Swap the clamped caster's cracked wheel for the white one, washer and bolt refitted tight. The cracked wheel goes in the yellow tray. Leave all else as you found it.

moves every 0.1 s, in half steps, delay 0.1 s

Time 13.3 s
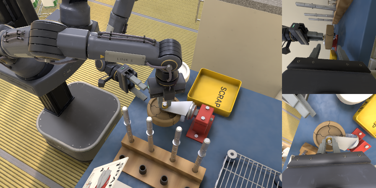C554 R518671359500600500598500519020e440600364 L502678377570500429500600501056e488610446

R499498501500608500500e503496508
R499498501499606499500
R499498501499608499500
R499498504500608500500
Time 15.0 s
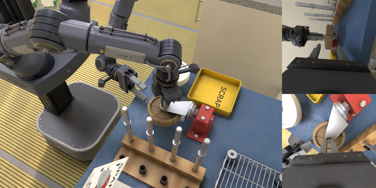C554 R518671359500600500539500408012e441596369 L502678377570500429500600501056e488610446

R497498503500402500500
R497498503500392500500
R497498503500390500500e500516483
R496498504500390500500
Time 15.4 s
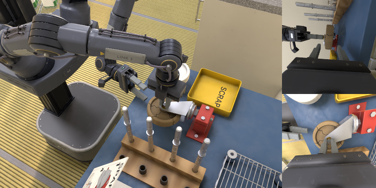C554 R518671359500600500584500446012e441598367 L502678377570500429500600501056e488610446

R496498504500392500500
R496498504501392501500
R496498504501390501500
R496498504501390501500
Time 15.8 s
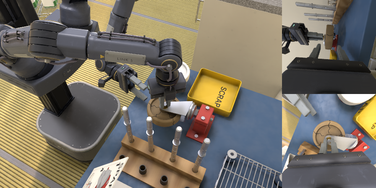C554 R518671359500600500594500533012e440600364 L502678377570500429500600501056e488610446

R496498504501392501500e501518487
R496498504501392501500
R494498503500390500500
R494498503500392500500
